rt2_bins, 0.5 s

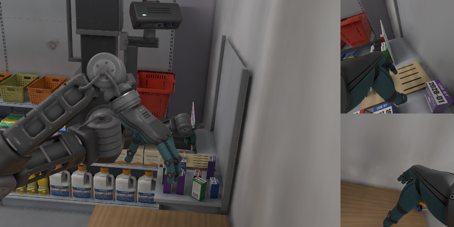R 174 -491 564, 1 0 -100, 87 -49 1, 96, tips 15 -12 123, 21 106 124, 4 106 125, -13 107 122. L 419 396 138, 33 -1 -94, -5 -100 0, 39, tips 15 -9 124, 15 -83 125, 6 -44 74, -10 -40 66. Base. Camera 152 -1132 953, 8 92 -38, 100 -6 7

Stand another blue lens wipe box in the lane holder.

0 128 128 128 128 128 128 0 128 128 128 128 128 128 128 128 128 128 128 128 155 37 121 128 105 133 151 128 128 128 128 128 128 128 128 128 128 128 128 128 128 128
